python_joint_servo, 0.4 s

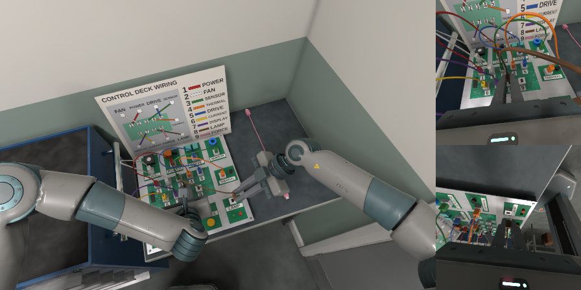R joints 112 59 -121 101 -41 64 99, 547 -264 97, -16 62 -77, -97 -24 1, 15. L joints 110 -7 -113 110 -114 90 134, 578 -92 88, 69 17 -71, 24 -97 0, 11. Torso joints 590. Base. Camera 335 -225 805, 49 2 -87, -4 -100 -5
right.servo_j([1.946, 1.035, -2.120, 1.754, -0.714, 1.124, 1.723])
right.gripper.move(0.015)
left.servo_j([1.914, -0.129, -1.968, 1.926, -1.998, 1.570, 2.346])
left.gripper.move(0.011)
torso.move(0.590)
base.move(0.000, 0.000, 0.000)

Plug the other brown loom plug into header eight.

right.servo_j([1.924, 1.022, -2.119, 1.749, -0.716, 1.101, 1.712])
right.gripper.move(0.000)
left.servo_j([1.915, -0.129, -1.968, 1.924, -1.997, 1.570, 2.345])
left.gripper.move(0.000)
